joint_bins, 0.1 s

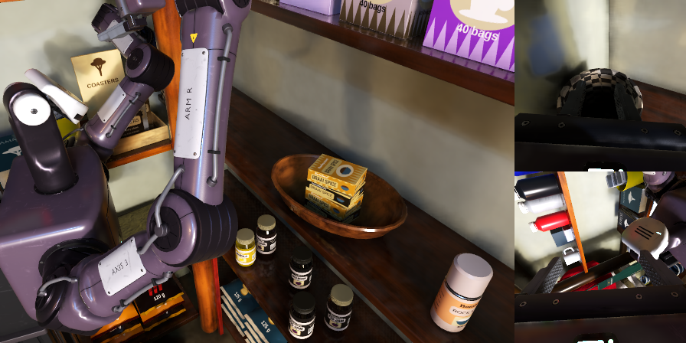R joints 135 24 -62 63 41 97 -70, 201 -39 505, -57 72 -41, 13 -41 -90, 110. L joints 135 -4 72 101 72 -14 12, 396 665 212, 70 59 -40, 60 -79 -13, 40. Torso joints 655. Camera 222 -690 616, 28 76 -58, 94 -34 0

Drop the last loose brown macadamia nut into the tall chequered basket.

128 128 128 128 128 128 128 255 125 121 125 136 125 124 125 93 128
